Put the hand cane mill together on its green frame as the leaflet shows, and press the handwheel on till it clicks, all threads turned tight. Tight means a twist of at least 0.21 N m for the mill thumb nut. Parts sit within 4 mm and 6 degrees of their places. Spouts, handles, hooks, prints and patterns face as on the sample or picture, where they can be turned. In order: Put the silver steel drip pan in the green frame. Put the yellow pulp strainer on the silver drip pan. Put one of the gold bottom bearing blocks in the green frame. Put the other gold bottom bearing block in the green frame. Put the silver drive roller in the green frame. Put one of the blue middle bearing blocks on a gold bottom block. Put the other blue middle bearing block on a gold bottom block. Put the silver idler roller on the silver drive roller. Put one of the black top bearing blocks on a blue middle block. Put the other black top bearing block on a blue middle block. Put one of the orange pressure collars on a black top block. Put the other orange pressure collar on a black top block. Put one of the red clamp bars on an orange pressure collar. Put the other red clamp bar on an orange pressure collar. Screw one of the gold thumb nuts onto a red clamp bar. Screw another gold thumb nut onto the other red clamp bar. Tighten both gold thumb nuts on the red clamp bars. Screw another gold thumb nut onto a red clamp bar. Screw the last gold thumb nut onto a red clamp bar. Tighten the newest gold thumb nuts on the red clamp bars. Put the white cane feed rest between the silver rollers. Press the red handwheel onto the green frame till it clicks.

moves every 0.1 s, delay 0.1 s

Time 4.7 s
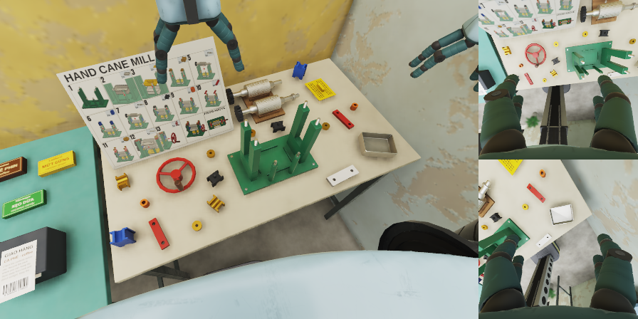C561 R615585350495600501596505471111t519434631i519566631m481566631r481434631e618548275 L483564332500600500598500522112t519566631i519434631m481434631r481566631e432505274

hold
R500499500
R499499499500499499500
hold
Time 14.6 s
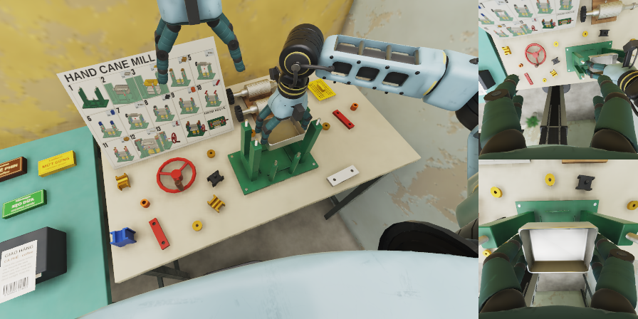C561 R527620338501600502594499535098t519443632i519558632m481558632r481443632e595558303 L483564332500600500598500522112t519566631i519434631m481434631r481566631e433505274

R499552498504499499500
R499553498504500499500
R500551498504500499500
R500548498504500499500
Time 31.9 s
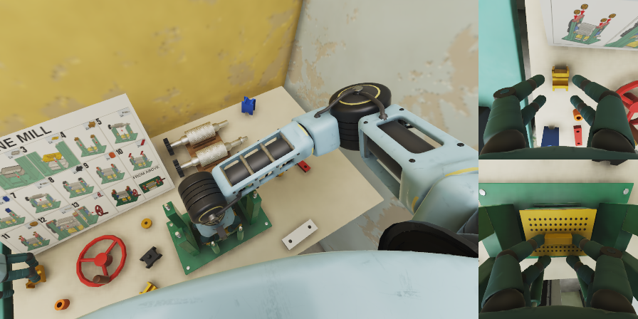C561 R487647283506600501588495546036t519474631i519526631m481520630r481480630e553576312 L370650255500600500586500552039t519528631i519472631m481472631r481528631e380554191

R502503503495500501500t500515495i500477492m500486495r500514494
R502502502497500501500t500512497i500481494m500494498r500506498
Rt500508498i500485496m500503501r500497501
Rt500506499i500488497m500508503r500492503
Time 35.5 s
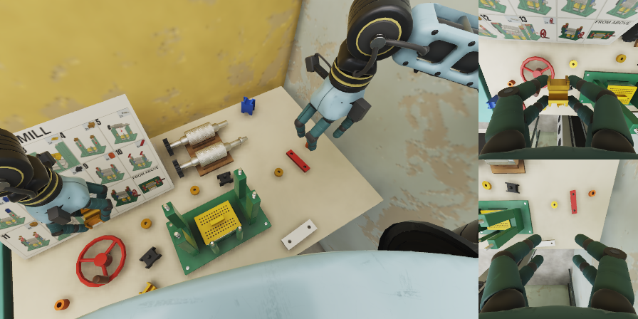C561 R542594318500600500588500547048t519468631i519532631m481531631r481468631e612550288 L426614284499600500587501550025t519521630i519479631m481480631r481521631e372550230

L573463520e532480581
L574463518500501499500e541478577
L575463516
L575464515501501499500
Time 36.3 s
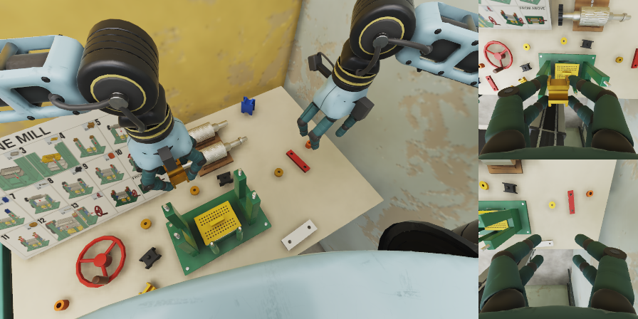C561 R543594318500600500588500547048t519468631i519532631m481531631r481468631e612550287 L474591295499600500588501548025t519521630i519479631m481480631r481521631e400537277

L575505505500501498500
L559525503
L540538501501501498500
R498499498 L521539500e519513507
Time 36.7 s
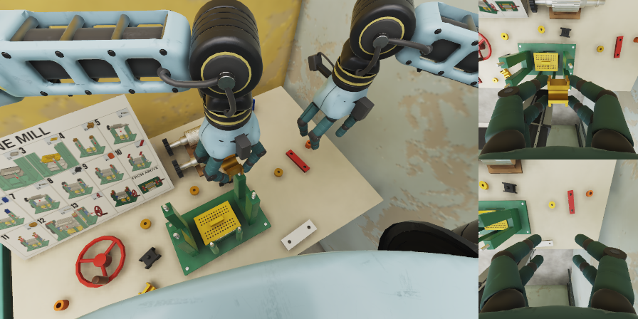C561 R543594318500600500588500547048t519468631i519532631m481531631r481468631e611550287 L498591297499600499588501547025t519521630i519479631m481480631r481521631e422536287

L509531500e510511504
L502520500
L500511500
hold
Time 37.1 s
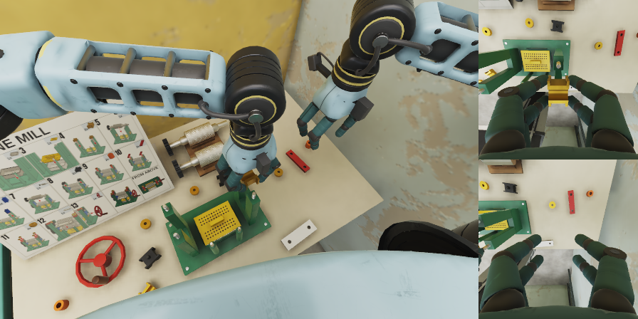C561 R543594318500600500588500547048t519468631i519532631m481531631r481468631e612550287 L504602297500600500588500547025t519521630i519479631m481480631r481521631e428540289

L500502499
hold
hold
hold
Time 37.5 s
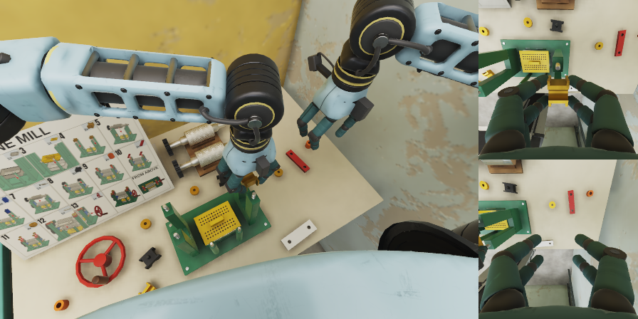C561 R543594318500600500588500547048t519468631i519532631m481531631r481468631e612550287 L504603297500600500588500547025t519521630i519479631m481480631r481521631e428540289

L499499499
hold
R498499498 L498499499
L497499499
hold
R498499499
hold
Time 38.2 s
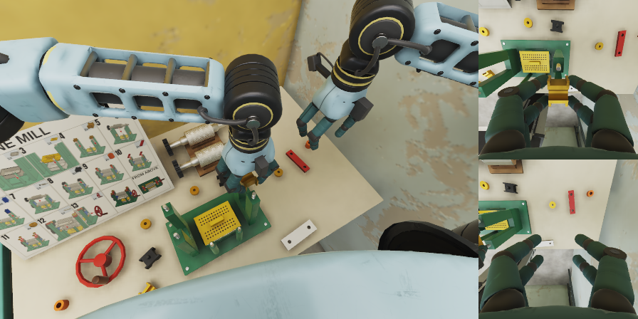C561 R543594318500600500588500547048t519468631i519532631m481531631r481468631e612550287 L503603297500600500588500547025t519521630i519479631m481480631r481521631e427540289

hold
hold
L500505498
L500512498500501500500
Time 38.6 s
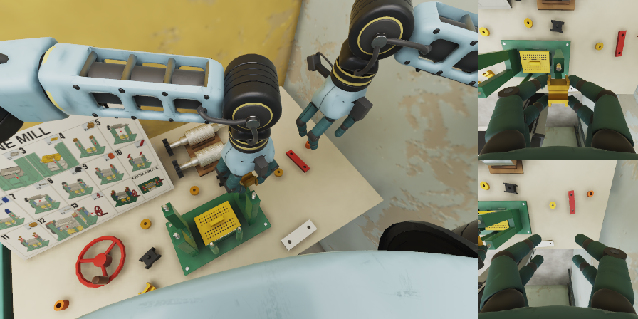C561 R542594318500600500588500547048t519468631i519532631m481531631r481468631e611550287 L503603297500600500588500547025t519521630i519479631m481480631r481521631e427540289

L500517498
L499518498
L499517499
L499516499500500500500
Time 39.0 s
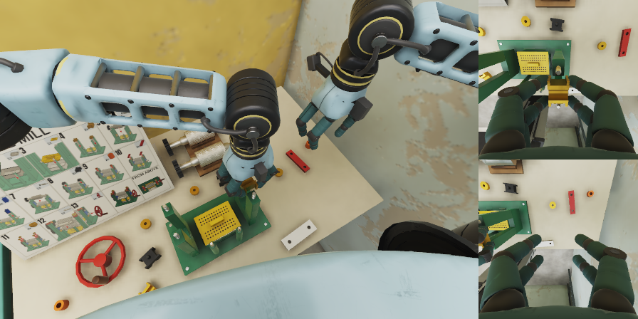C561 R542594318500600500588500547048t519468631i519532631m481531631r481468631e611550287 L503609297500600500589500546025t519521630i519479631m481480631r481521631e428543290

L499516499497500499500
L498516499493500497500
L497511501484500491500
L496506503474499486500
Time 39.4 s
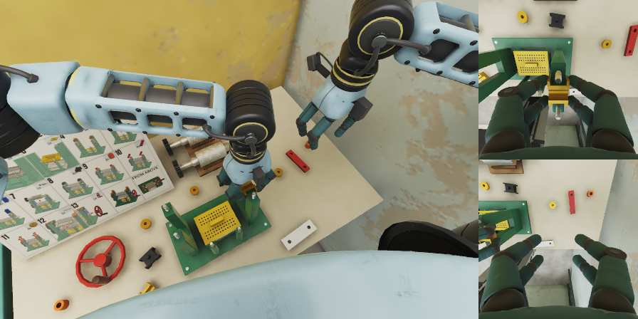C561 R542594318500600500588500547048t519468631i519532631m481531631r481468631e611550288 L503614297502600495589501546025t519521630i519479631m481480631r481521631e428546290

L496502505466500481500
L495500506462500479500
L495501507460500478500
L495503507461499478500
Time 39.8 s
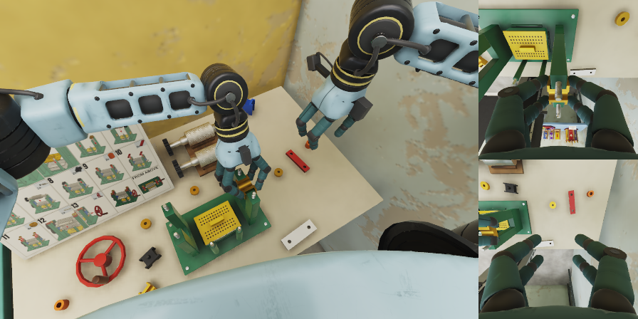C561 R542594318500600500588500547048t519468631i519532631m481531631r481468631e611550288 L503615298520589459589501546025t519521630i519479631m481480631r481521631e423557289

L496509506469499482500
L496516504479499488500
L498525501489500493500
L499533499
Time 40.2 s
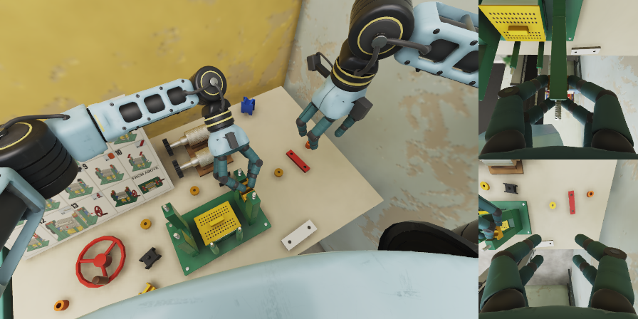C561 R542594318500600500588500547048t519468631i519532631m481531631r481468631e612550287 L502618299535565433589500546025t519521630i519479631m481490627r481510627e425569286

L499539498
L499540498
L499535499
L499528499
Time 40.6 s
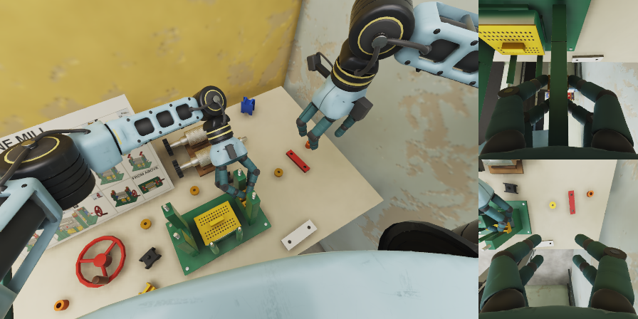C561 R542594318500600500588500547048t519468631i519532631m481531631r481468631e612550287 L502629299536563431589500546025t519521630i519479631m481491627r481509627e429575285

L500520498
L499514498
L499508499
hold
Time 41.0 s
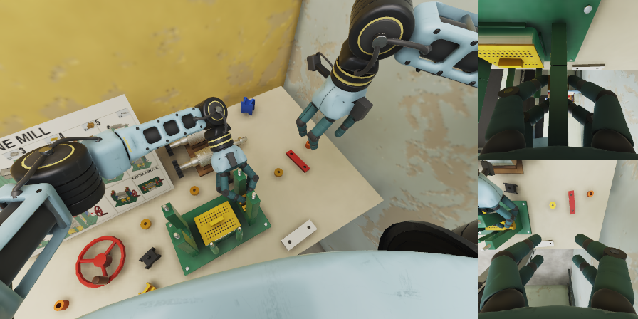C561 R542594318500600500588500547048t519468631i519532631m481531631r481468631e611550287 L502638299536563431589500546025t519521630i519479631m481491627r481509627e432578284

Lt500493499r500501501
hold
hold
hold
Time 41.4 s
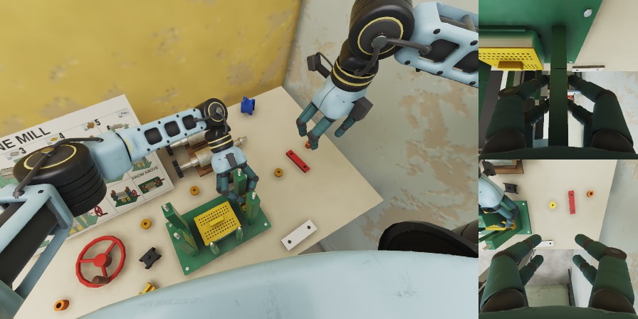C561 R542594318500600500588500547048t519468631i519532631m481531631r481468631e611550287 L502638300536563431589500546025t519521631i519479631m481491627r481509628e433579284

Lt500496499i500506498
L499498498t500500499i500499500
Lt500502500i500498500m500498500r500502500
L499496498t500504500i500496500m500495500r500504500
L500491499t500507500i500494500m500489502r500511501
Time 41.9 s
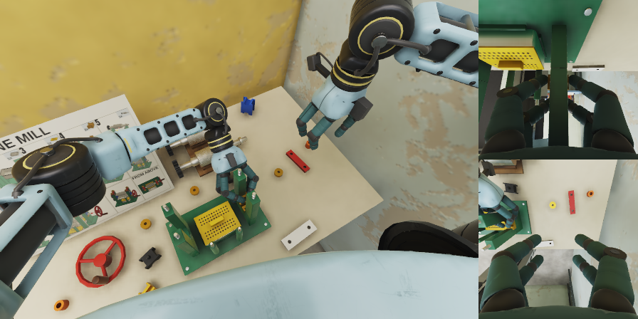C561 R542594318500600500588500547048t519468631i519532631m481531631r481468631e611550287 L502638300536563431589500546028t519522631i519478631m481491627r481510628e432579284

L500482499t500505500i500495500m500487503r500513502
L499466499t500502500i500498500m500488503r500512502
L499450499r500508502
L499438498503500502500m500495501
